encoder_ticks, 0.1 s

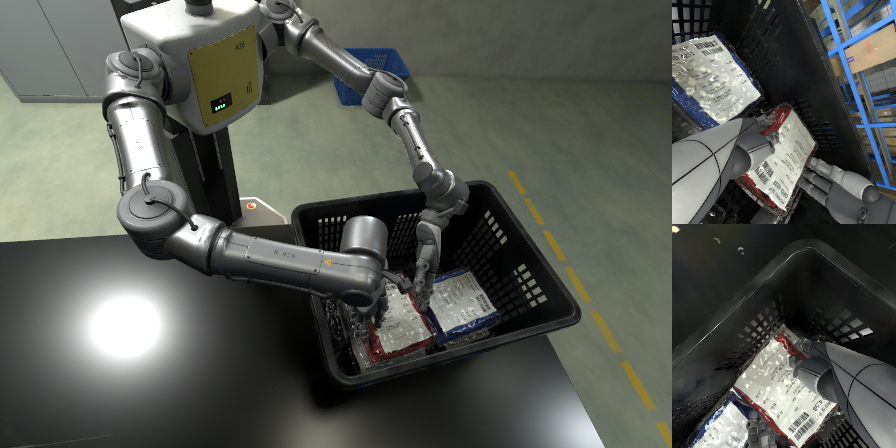R joints 77 50 -67 62 -93 71 -35, 808 -201 250, 50 62 -60, -16 -61 -77, 40, tips 30 104 101, 29 155 104, 5 166 110, -19 156 105. L joints 78 19 -59 54 109 -51 80, 777 -151 259, -35 -92 -18, -67 11 74, 39, tips 30 -104 101, 29 -155 105, 5 -165 111, -19 -155 106. Torso joints 716. Camera 808 -567 923, -27 54 -80, 81 58 12
2927,2620,1282,2749,993,2860,1647,40,30,104,101,29,155,104,5,166,110,-19,156,105,2933,2265,1380,2661,3292,1464,2954,39,30,-104,101,29,-155,105,5,-165,111,-19,-155,106,716

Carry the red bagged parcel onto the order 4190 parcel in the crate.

2917,2634,1289,2764,1001,2852,1643,36,30,104,101,30,150,109,5,164,113,-20,154,108,2931,2260,1402,2637,3309,1441,2920,37,30,-104,101,30,-153,107,5,-160,116,-18,-152,109,716
